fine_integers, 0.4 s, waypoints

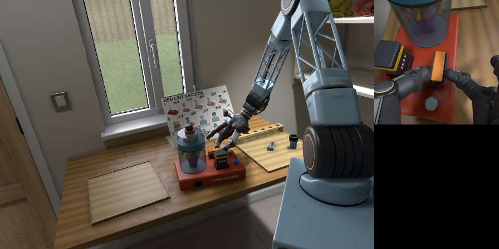R 497 -340 111, 50 51 -69, 66 -75 -7, 25, tips 0 -25 176, 30 99 174, 0 24 178, -30 107 171. Base. Camera 119 649 699, 44 -80 -40, -89 -44 -10
49722,-34043,11134,-24601,-8860,-10022,2533,0,-2496,17585,3034,9861,17427,0,2367,17780,-3034,10743,17063,0,0,0

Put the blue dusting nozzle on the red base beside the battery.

49246,-34535,12298,-24750,-8916,-9830,3688,0,-3276,17587,3034,12348,15788,0,3072,17784,-3034,12369,15762,4,-2,2
